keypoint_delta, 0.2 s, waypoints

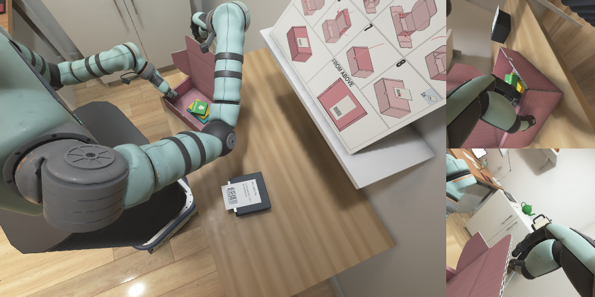R -74 500 594, -17 95 25, -59 -30 75, 4, tips 13 32 103, 18 48 104, 3 50 105. L -200 708 534, 28 91 30, -74 0 68, 18, tips 13 -24 105, 17 -54 106, 4 -56 105. Base. Camera 1506, 1 92 39, 100 -1 0

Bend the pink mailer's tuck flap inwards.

R493501506499503493491498505t500495502i500504501m500502501 L501500500505500495493500505t500496500i500506500m500504500 B500500500
